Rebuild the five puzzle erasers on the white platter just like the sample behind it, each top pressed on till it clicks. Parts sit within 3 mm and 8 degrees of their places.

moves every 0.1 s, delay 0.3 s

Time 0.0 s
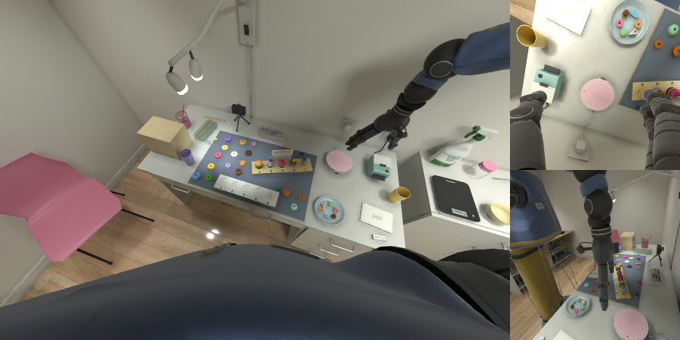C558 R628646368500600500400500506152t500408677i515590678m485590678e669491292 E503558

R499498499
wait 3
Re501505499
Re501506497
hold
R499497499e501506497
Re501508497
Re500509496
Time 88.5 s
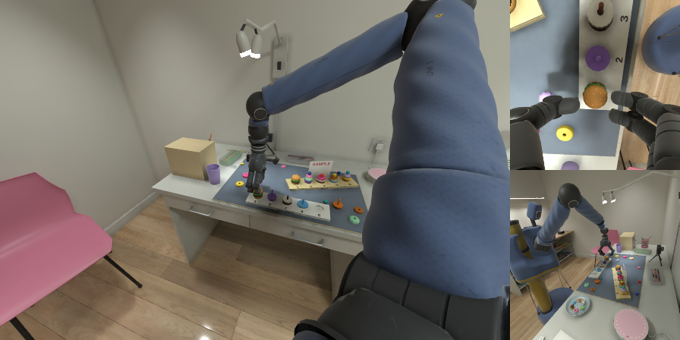C531 R503616400500600500468500405043t500466659i515532661m485532660e594478364 E463531

Ri500494500m500495500
Rt500503500i500494500m500495500
Rt500502500i500494500m500495500
Rt500502500i500494500m500495500
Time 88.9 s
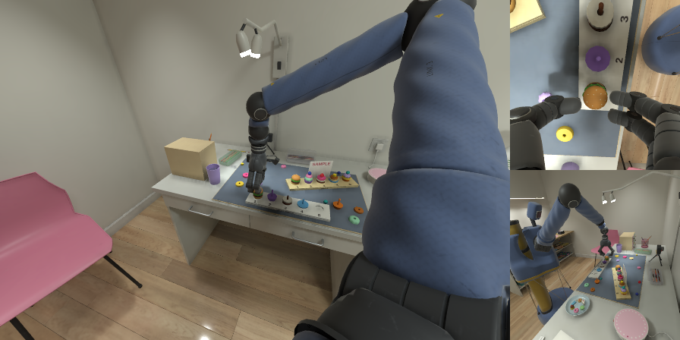C531 R503616400500600500468500405037t500470659i515529661m485530660e594478364 E463531

Rt500503500i500494500m500495500
Rt500503500i500494500m500495500
Rt500504500i500494500m500495500
Rt500504500i500494500m500495500
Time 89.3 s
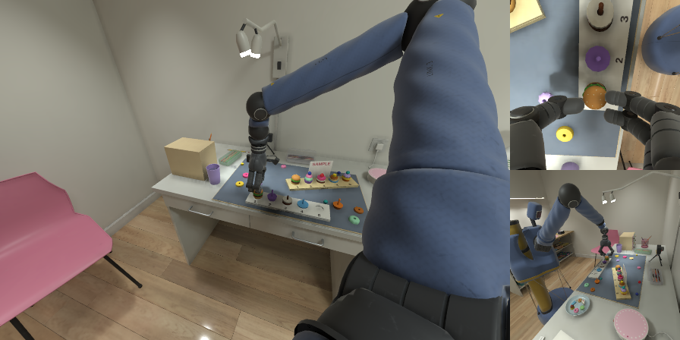C531 R503616400500600500468500405027t500473659i515522661m485524660e594478364 E463531

Rt500504500i500494500m500495500
Rt500504500i500494500m500495500
Rt500505500i500494500m500495500
Rt500505500i500494500m500495500
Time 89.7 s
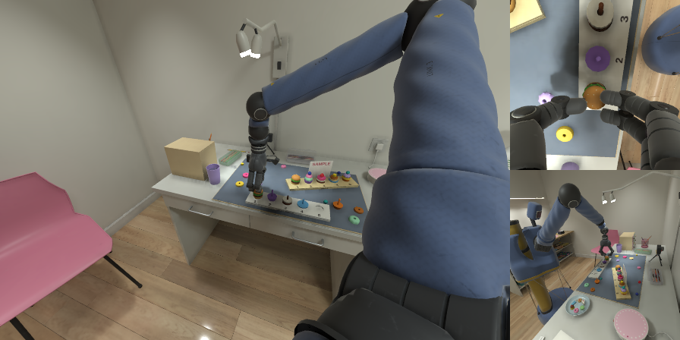C531 R503616400500600500468500405017t500477659i515516661m485518660e594478364 E463531

Rt500505499i500496499m500495500
Rt500505499m500495500
Rt500505500m500495500
R499500496t500505500m500497500
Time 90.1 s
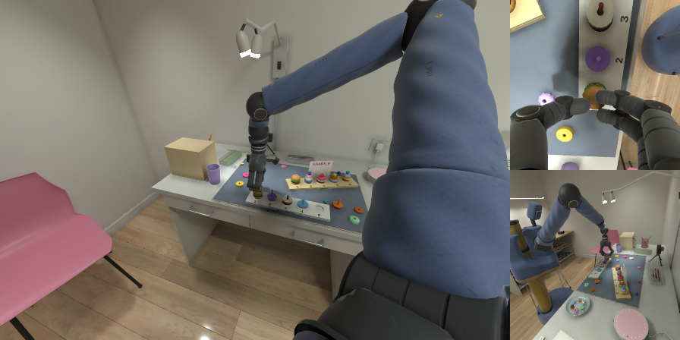C531 R503616400500600500468500405006t500483659i515509661m485513660e594478364 E463531

R498503494t500505500
R498506495t500501499i500499499m500499499
R499509497t500502498i500497499m500497498
R500510498t500503498i500496498m500496498
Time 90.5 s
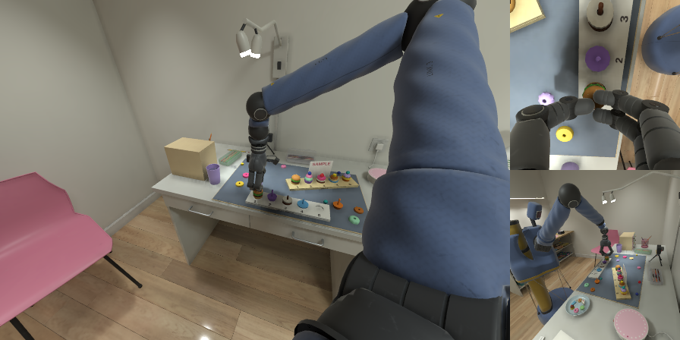C531 R503616400500600500468500405000t500488659i515507660m485507660e594479364 E463531

R500511498
R500514498
R501516498
R501517498
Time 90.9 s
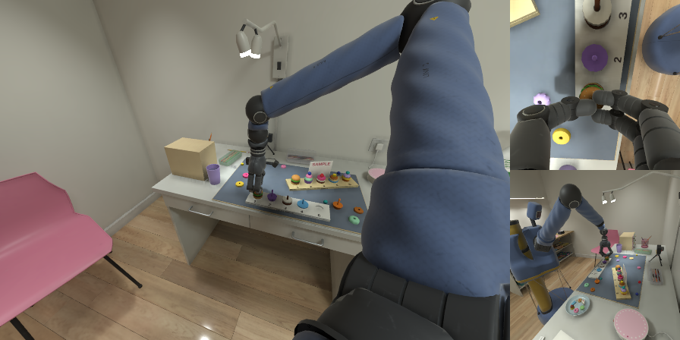C531 R502619399500600500468500405000t500491655i515505659m485505658e593479366 E463531

R501519498
R501520498
hold
R501520498
